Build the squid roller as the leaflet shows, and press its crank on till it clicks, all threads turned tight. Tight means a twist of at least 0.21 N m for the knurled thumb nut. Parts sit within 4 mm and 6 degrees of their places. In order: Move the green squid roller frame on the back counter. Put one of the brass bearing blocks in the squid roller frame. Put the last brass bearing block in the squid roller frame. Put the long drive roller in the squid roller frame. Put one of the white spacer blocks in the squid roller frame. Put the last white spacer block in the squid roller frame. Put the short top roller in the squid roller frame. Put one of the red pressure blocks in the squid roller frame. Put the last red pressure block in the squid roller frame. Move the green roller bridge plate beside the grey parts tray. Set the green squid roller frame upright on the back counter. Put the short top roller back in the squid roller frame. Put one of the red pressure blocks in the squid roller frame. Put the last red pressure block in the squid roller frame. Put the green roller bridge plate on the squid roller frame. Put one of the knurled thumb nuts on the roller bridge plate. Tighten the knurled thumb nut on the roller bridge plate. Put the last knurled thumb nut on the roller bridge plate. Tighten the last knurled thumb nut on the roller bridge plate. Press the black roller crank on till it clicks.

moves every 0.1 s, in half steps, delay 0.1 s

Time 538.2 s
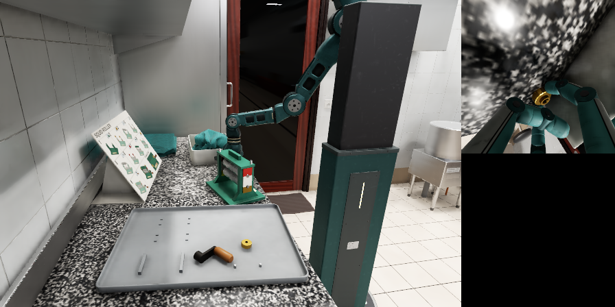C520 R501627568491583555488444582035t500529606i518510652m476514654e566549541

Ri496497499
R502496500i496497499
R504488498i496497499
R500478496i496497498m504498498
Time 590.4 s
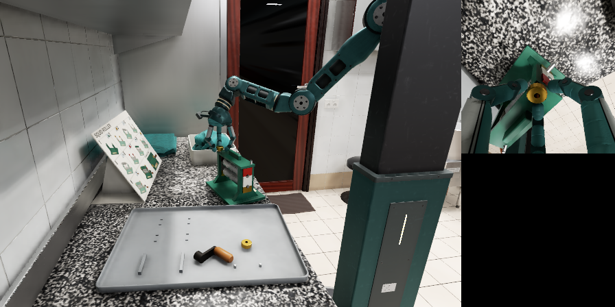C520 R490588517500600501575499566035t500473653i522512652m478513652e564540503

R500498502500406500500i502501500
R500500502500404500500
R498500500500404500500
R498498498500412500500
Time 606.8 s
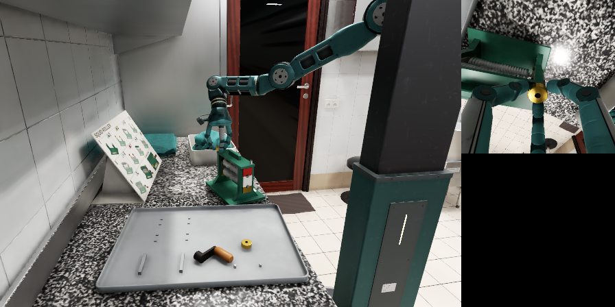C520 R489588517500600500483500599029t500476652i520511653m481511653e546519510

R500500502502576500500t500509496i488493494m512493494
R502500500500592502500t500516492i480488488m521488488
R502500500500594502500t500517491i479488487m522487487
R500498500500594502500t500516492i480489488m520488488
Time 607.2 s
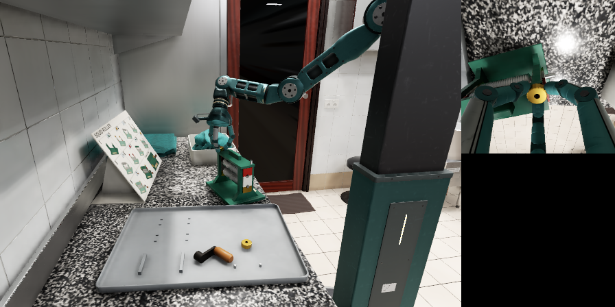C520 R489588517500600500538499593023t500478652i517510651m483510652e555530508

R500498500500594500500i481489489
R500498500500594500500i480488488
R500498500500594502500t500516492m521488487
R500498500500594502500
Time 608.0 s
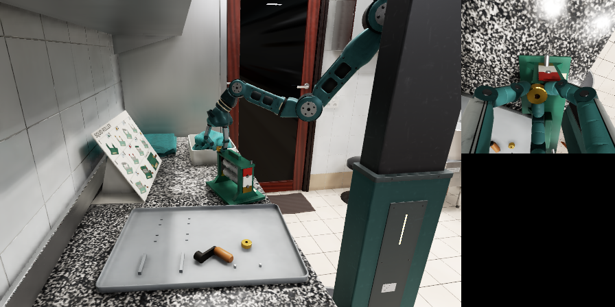C520 R489589517500600500600500496023t500479651i516509651m483510652e569545497

hold
R498498502500498500500t500508497i489494495m511493495
R498498502500496500500t500500501i499500500m501500500
R498498502500496500500t500499500i501500500m499500500
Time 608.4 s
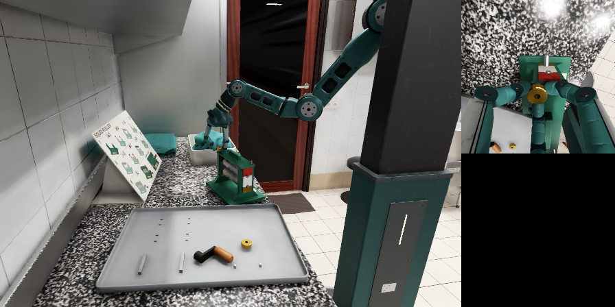C520 R489588517500600500600500497024t500478651i517510652m483510652e569545497

R498498502500490500500t500499500i501501500m499501500
R500500500500458498500t500498499i501501499m499501499
R500502500500424498500t500497499i502501499m499500499
R500502500498408500500i502501499
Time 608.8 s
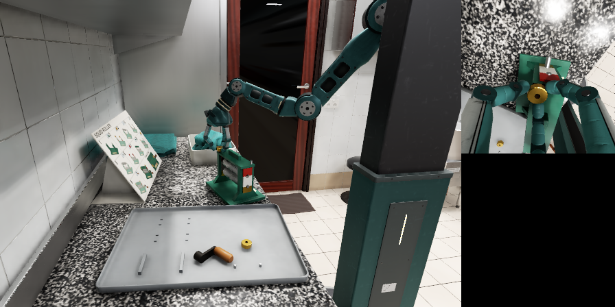C520 R489588517500600501598500518029t500476652i519511652m480512652e568544498

R502500500498404500500t500499500
R500500500500404500500i503502501m498501500
R500500500500404500500t500499501m497502500
R500500502498406498500i503502501
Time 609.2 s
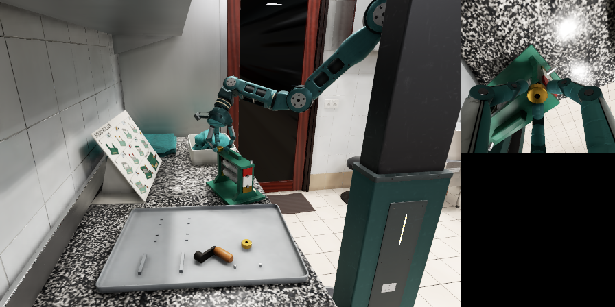C520 R489588517500600501562499578033t500475651i521512651m479512652e562538504

R498498502500406498500m498501501
R498498500500406500500t500499501
R500500498498412500500
R502500498498444500500
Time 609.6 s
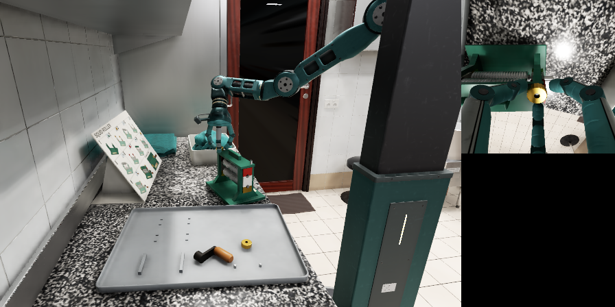C520 R489588517500600500497500600037t500473652i523513652m476514653e551526509

hold
R502500500
hold
Rt500503500i498499501m503498500
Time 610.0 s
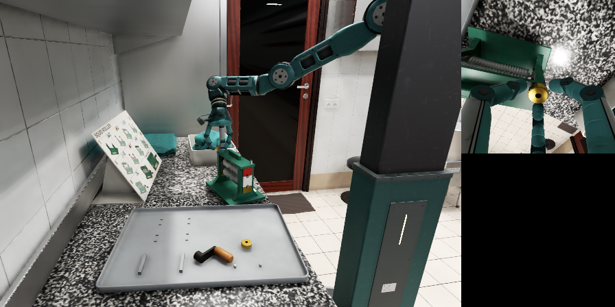C520 R489588517500600500481500598038t500473653i523513652m476514653e546519510

Rt500506500i497498501m505497500
R500500500500502500500i496498500
R500500500500504500500t500501499i498499499m502499499
R500500500500510500500t500506497i492495496m508495496
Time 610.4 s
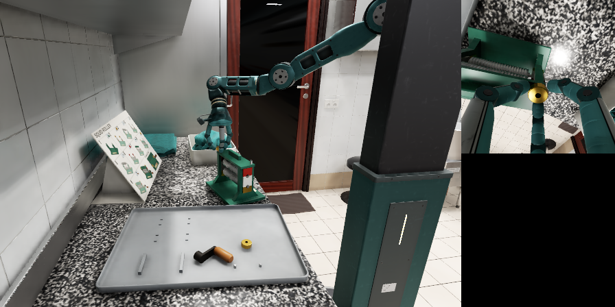C520 R489588517500600500482500598029t500477653i520512653m481511653e546519510

R500500502502542500500t500512495i485492493m514492493
R500500502502576500500t500517492i479488488m521488488
R500498502500592500500t500522489i475486484m526485483
R500498502500594502500t500521489i477487485m524486484
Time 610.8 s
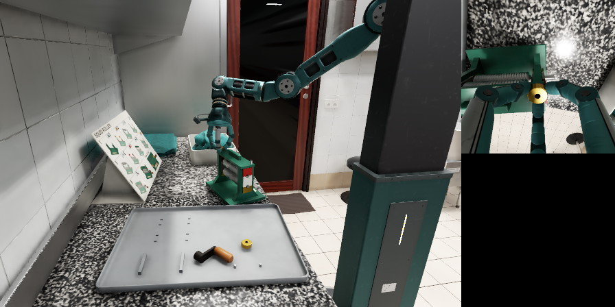C520 R489588517500600501521499598024t500479652i517510651m483510651e552527508

R500498500500594502500t500520490i478487486m523487485
R500498500500594500500t500519491i479488487m522487486
R500498502500594500500t500518491i479488488
R500498502500594502500i480488488m521487487
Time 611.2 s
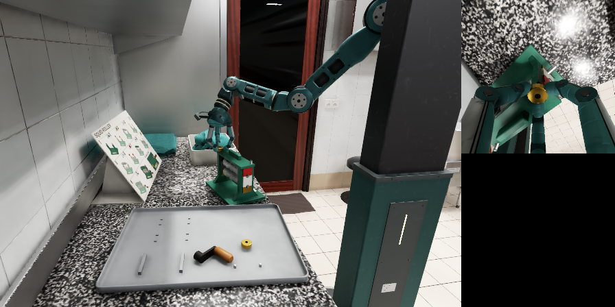C520 R489588517501600500579500561023t500479651i517510651m483510651e563539504

R500498500502596502500
R500498502502588500500m521487487
R500498502500554500500
R500498502500520500500t500517492i481489489m520488488
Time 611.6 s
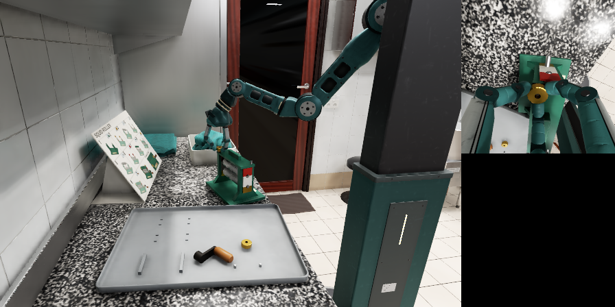C520 R489588516500600500600500500023t500480651i517510651m483510651e568544498

hold
hold
Rt500513494i485491492m515490491
R500498502500496500500t500504499i495497498m506497498
Rt500499500i501500500m499500500
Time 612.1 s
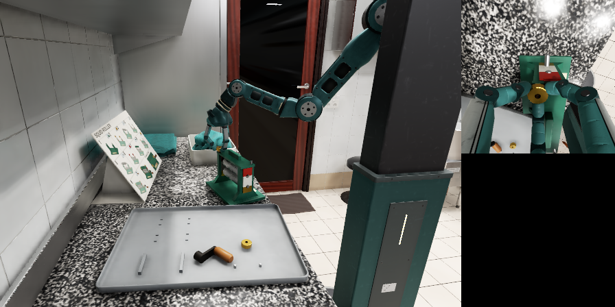C520 R489588516500600500600500496023t500479651i517510651m483510651e569545497

R500498502500490500500t500499500
R500500502500458498500t500498499i501501499m499501499
R502502500500424498500t500498499i502501499m499500499
R500502500500408500500t500497500i503501500m499501500
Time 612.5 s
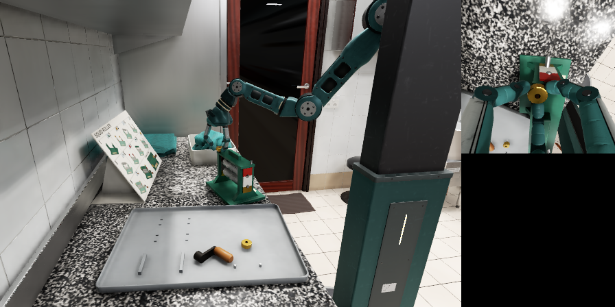C520 R489588517500600500599500510028t500477652i519511651m480511652e568544498

R500500500498404500500t500498500m499501500
R500498500498404500500m498501500
R500500500500406500500i502501501
R500500500500406500500t500499501i502501501m498501501
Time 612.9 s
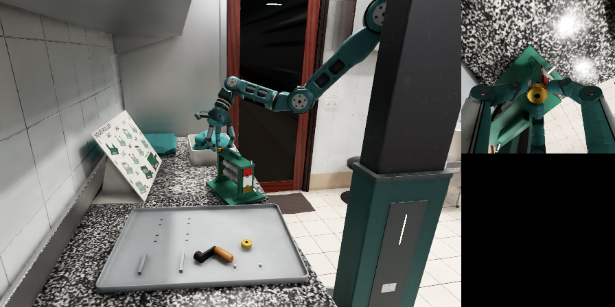C520 R489588517500600500569500572032t500475651i521512651m479512652e562538504

R500500502500404500500i502501501m498501501
R498500502500406500500t500499501
R500498500500412498500t500499500
R500498498498444498500
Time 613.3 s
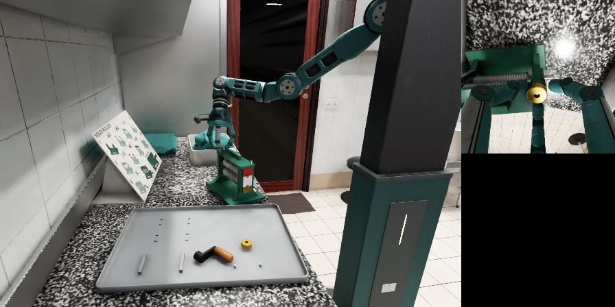C520 R489589517499600501506499600036t500474652i523513652m477513652e551526509

hold
R502500500500498500500
hold
hold
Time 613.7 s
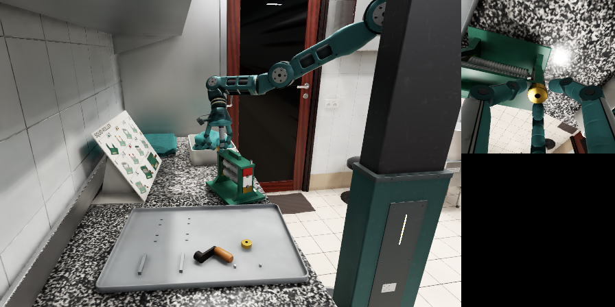C520 R489588517500600500481500598037t500473652i523513652m477513652e546518510

R500500500500502500500t500502500i498499500m502499500
R500500500500504500500t500504500i496498500m504498500
Rt500504500
R502502500500510500500t500504500i496498500m504498500
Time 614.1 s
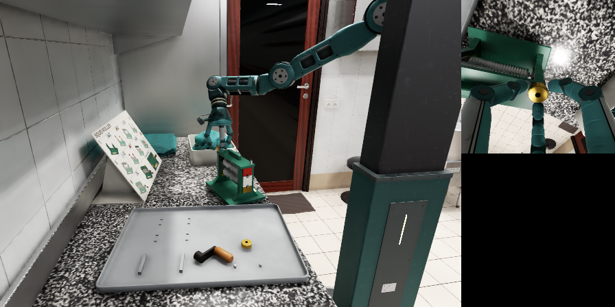C520 R489588517500600500482500598034t500475652i521512652m478513652e546519510

R500502500502542500500t500503499i496498498m504498498
R500500500502576500500t500510495i486492493m514492493
R502500500500592502500t500515493i481489490m519489489
R502498500500594502500t500516493i481489490m519489489
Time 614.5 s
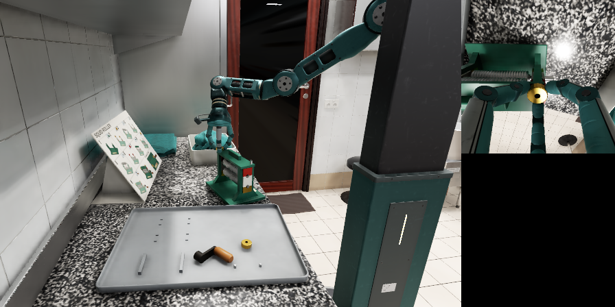C520 R489588517501600501512499599025t500478652i518510651m482510652e552527509

R502498500500594500500t500516493i481489489m519489489
R500498500500594500500t500518491i479488487m521488487
R502498500500594500500t500519490i477487485m523486485
R502498500500594502500t500520489i476486484m524486484
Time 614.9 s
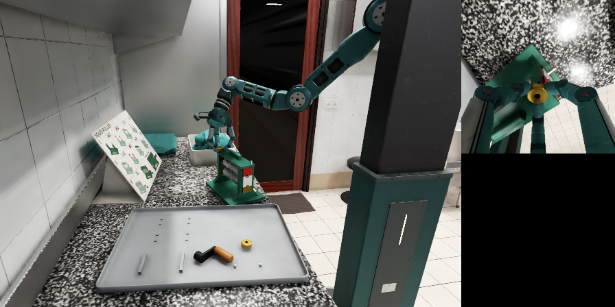C520 R489589517501600500574499568023t500479651i517510651m483510651e563539504

R500498500500596502500t500520490i477486485
R500498500500588500500
R500498500500554500500m524485484
R500498502502520502500
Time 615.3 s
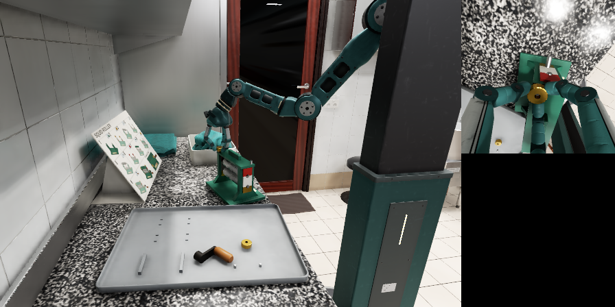C520 R489589517500600500600500505023t500479651i517510651m483510651e568545498

hold
R500498502500500500500
Rt500515493i482489490m518489489
Rt500505498i494496497m507496497
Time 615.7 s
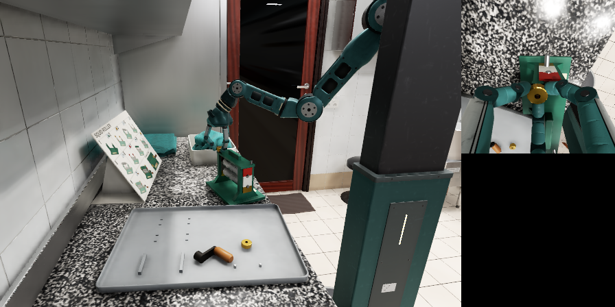C520 R489589516500600500600500496023t500479651i517510651m483510651e569545497

R500498502500498500500t500499500i501500500m499500500
R500498502500496500500t500499500
R500498502500488498500t500498500i501501500m499501500
R500500500500458498500t500498500i502501500m499501500
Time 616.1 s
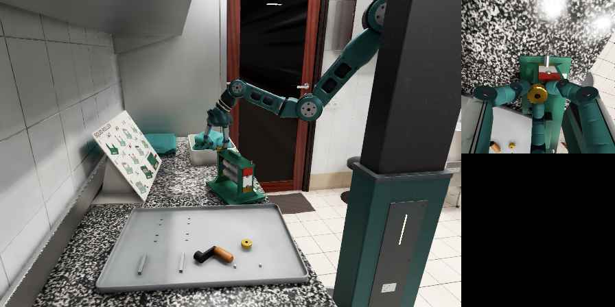C520 R489588517500600500600500499027t500477652i518510651m481511652e569545497

R502500500500426500500
R502500500500408500500m499500499
R500502500500404500500i501501500
R498500500498406500500
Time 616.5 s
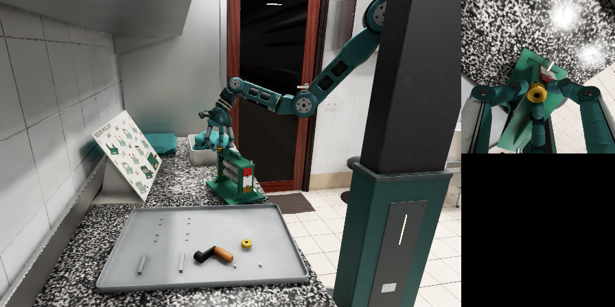C520 R489588517500600501586499551030t500475652i520511651m480512651e566542501

R500500500498406500500i502501500m498501500
R500500502500406500500t500499500m498501501
R500500502500406500500t500498500i502501500m498501501
R498498500500404500500t500498501i502501501m498501501
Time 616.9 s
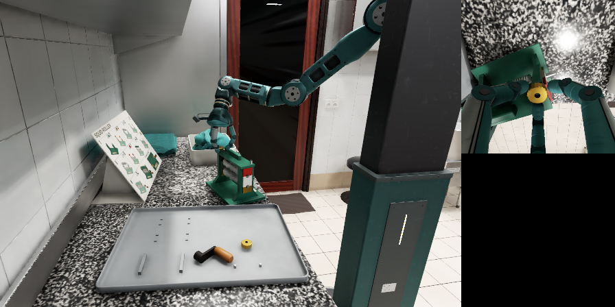C520 R489589517500600500532500595033t500475652i521512652m478513651e558533507

R500498498500410500500
R500498498500444498500
hold
R500500500500498500500
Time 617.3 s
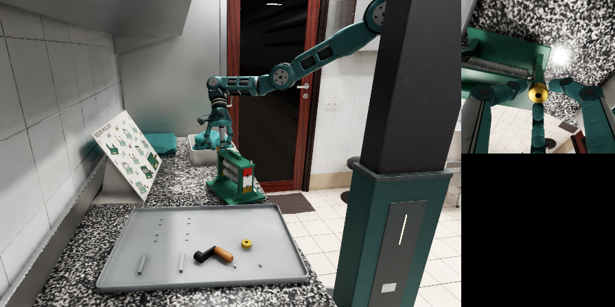C520 R489588517500600500481500598037t500473653i523513652m477513652e547519510

R502500500
hold
Rt500499500
Rt500503500i498499500m502499500
R500500500500502500500t500505500i496498500m504498500
